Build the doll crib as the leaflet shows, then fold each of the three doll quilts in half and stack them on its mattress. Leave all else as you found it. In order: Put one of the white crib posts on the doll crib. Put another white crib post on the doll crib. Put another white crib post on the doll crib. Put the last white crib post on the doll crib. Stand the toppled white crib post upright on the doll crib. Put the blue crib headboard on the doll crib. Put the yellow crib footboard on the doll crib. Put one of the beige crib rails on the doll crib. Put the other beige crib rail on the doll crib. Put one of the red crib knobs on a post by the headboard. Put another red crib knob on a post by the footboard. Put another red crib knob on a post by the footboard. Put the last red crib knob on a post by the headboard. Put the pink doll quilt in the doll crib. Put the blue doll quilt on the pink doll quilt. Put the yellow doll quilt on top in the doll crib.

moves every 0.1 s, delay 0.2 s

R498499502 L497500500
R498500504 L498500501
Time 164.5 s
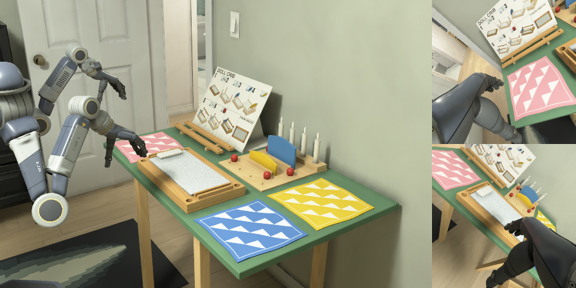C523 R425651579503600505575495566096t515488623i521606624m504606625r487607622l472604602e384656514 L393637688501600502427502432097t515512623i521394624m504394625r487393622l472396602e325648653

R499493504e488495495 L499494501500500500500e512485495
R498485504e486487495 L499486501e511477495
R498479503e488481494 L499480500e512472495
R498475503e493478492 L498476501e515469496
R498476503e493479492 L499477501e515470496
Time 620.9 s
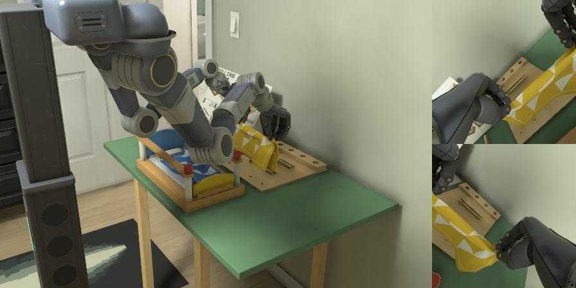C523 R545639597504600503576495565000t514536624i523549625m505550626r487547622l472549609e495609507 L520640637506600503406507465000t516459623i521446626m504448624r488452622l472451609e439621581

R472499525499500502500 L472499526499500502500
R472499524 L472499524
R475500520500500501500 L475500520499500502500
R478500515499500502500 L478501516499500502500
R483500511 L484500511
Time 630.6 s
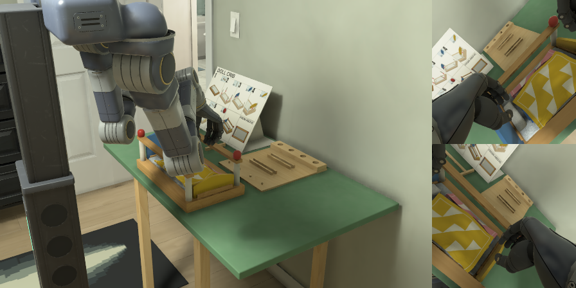C523 R489642590488599490572516568019t515530624i521564626m504564625r487564622l473567609e479616505 L457642641487599492406485469020t515470624i521436625m504436626r487435622l473434609e423625575

R525499470498492501500 L484496532500505502500
R525500470498492501500 L483497532500505503500
R525502469498493501500 L483498533501504503500
R524503469497493501500 L484499533501504503500
R524505470497492501500 L483500532501504503500
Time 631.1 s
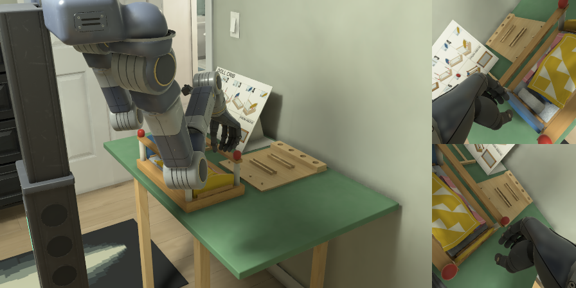C523 R503641575487598486562519576019t515530624i521564626m504564625r487564622l473567609e480621494 L449641660482598494405481476020t515470624i521436625m504436626r487435622l473434609e428620591

R524506471498492501500 L483501532501505502500
R522507472498493501500 L484501530501505502500
R520506474498494501500 L486501527500504502500
R517505478499495501500 L488501522501503502500
R513504483499496500500 L491501517501502501500
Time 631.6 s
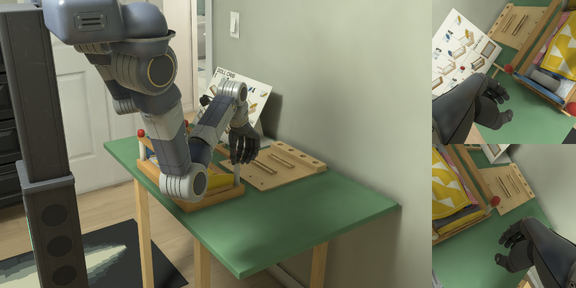C523 R516645559488597480550524583019t515530624i521564626m504564625r487564622l473567609e480623485 L440642678477597496404477485020t515470624i521436625m504436626r487435622l473434609e427612607

R508502488499497500500 L494500510501501501500
R504501493 L497499505
R502500497 L499499501
hold
hold
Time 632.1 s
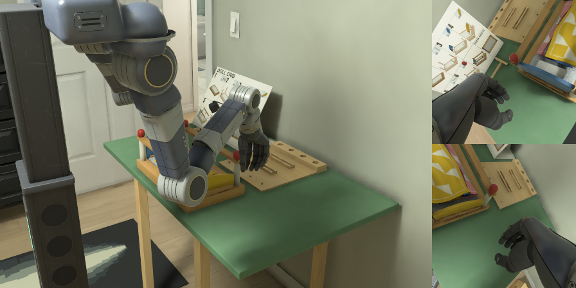C523 R521646552488597478545525586019t515530624i521564626m504564625r487564622l473567609e479624483 L436642686475597497404475487020t515470624i521436625m504436626r487435622l473434609e425606614

hold
Lt504498501i500495501m500499500
Lt527486497i501478502m500488503r500495501l500499500
Lt546468485i503449493m499457503r498473503l496488500
L499499499t544452469i504438479m500430489r496443494l491471496
Lt519446458i503452477m501435479r496434479l489457485
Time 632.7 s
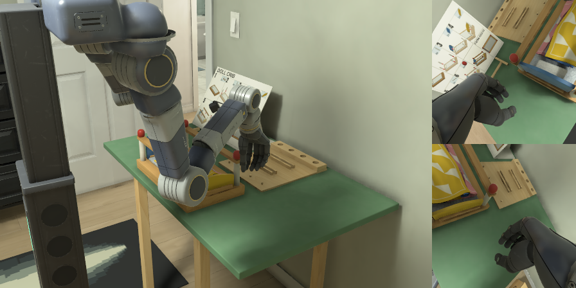C523 R522646552488597477545525586019t515530624i521564626m504564625r487564622l473567609e479624483 L436642686475597497404475487024t533463624i522421627m504428628r487432622l472433609e425606614

Lt495456464i502475483m501457475l491463481
Lt488474478i501490492r499480485l496477484
Lt493491492i499500500m500495495
Lt498506505i494522517m499521514r500508506l500498498
Lt495522513i491555526m499568519r502547519l503521512
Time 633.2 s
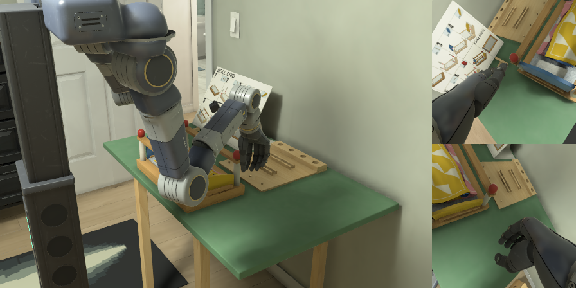C523 R522646552488597477545525586019t515530624i521564626m504564625r487564622l473567609e479624483 L436643686475597497404475487029t559398575i526361602m504349605r483360603l460382590e425606614

Lt485535513i493577519m501597487r505587499l511561509
Lt472543502i498565504m503577458r507584460l516574480
Lt472536494i500534496m502535457r505548451l512552462
Li500512497r502512469l509518467
Lt491509497i499500500m500502493
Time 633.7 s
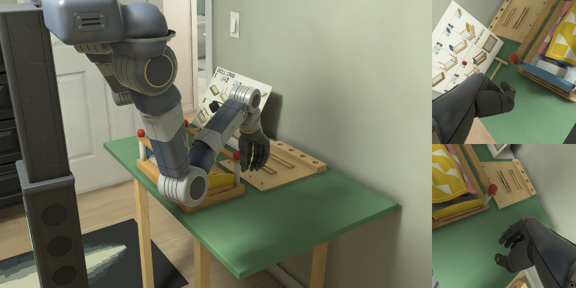C523 R522646552488597477545525586019t515530624i521564626m504564625r487564622l473567609e479624483 L436643686475597497404475487000t537438587i517447626m506453589r489456588l472455586e425606614

Lt492506498i499493502m500501495r500500494l501500494
Rt504501500i500505500m500501500 Lt493507498i498492501r500499495l500500496
Rt527514497i501521501m500512503r500506501 Lt494506497i498492501
Rt546532484i504553491m500545503r498527503l496510501 Lt494506496i498491502r500500499
Rt544548468i505565477m500572488r496555494l492527496 Lt497504497i498494502
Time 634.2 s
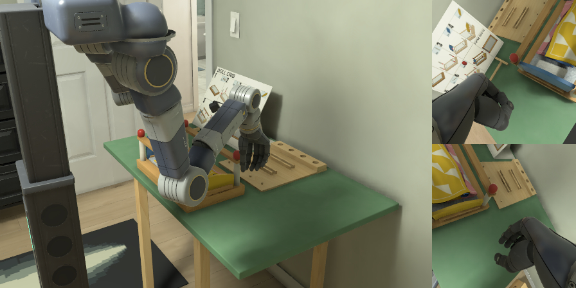C523 R522646552488597477545525586020t519531625i521567626m504565626r487565622l473567609e479624483 L436643686475597497404475487000t528452586i518456623m506457575r490460567l478462561e425606614

Rt519554458i504549475m501566478r496564480l489542486 Lt497502498i499499501m501500500
Rt494545463i502523484r497550473l490542477
Rt489525479i501509492l495528481 Lt499500499
Rt493508494i499500500m500502498 Li499500500
Rt499493506i493479517m499479512r500494506l501501499
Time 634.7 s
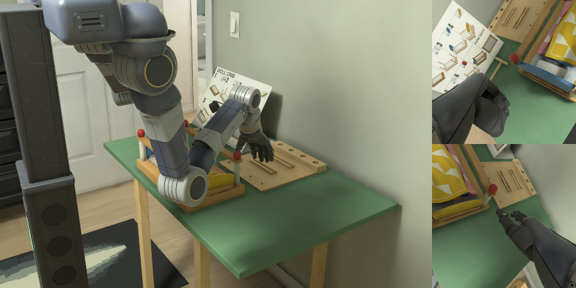C523 R522646552488597477545525586029t563598577i526638602m504647609r483640602l460615592e479624483 L436643686475597497404475487000t522457581i517450624m507457574r490460566l478462560e425606614

Rt494478513i490445527m499433515r502456522l503478515 Li499500500
Rt483465512i493421520m501405483r506412506l511437512 Lt499499500i500503500m499500500
Rt471457502i498434505m503425456r507410461l516423481 Li500501500
Rt471464494m502467457r505446451l512446459 Li500502500
Rt480477493i501487497l509482464
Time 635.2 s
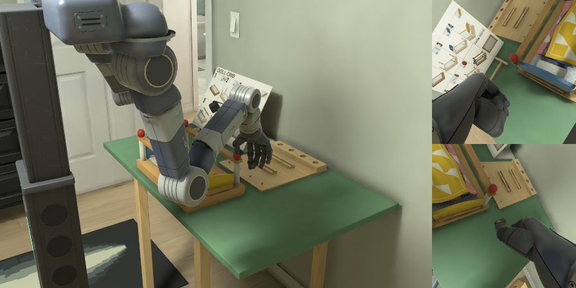C523 R522646552488597477545525586000t546575588i516573629m504560610r487571615l468574603e479624483 L436643686475597497404475487000t521456581i517451625m506457574r490460566l478462560e425606614

Rt492491497i500496499m500498493r501499491 Li500501500
Rt496496498m500500496r500500494l501500495
R498499501t498498499i500498500r500501495 L501498496
R494497505501502500500 L504497491500499499500
R490495511501503499500 L508496485500498499500
